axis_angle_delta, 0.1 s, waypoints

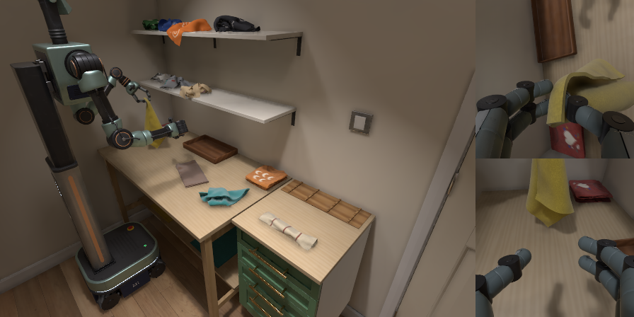R 450 -118 191, 14 87 -46, 99 -12 7, 51, tips 0 -34 146, 12 33 147, -12 34 147. L 467 134 351, 55 -37 -75, -76 15 -63, 0, tips 0 8 143, 12 -10 145, -12 -8 144. Base. Camera -255 -1495 816, 60 65 -48, 72 -69 -3

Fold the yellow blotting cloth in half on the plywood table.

right position: 0.0 0.0 0.0; rotation: -0.89 -0.45 0.03 0.3; gripper: 5.0; thumb: 0.0 0.0 0.0; index: 0.0 0.0 0.0; middle: 0.0 0.0 0.0
left position: 0.0 0.1 0.0; rotation: 0.89 -0.45 -0.06 0.3; gripper: 0.0; thumb: 0.0 -1.9 -1.1; index: 0.0 1.7 -0.8; middle: 0.0 1.4 -0.6
base: 0.0 0.0 0.0
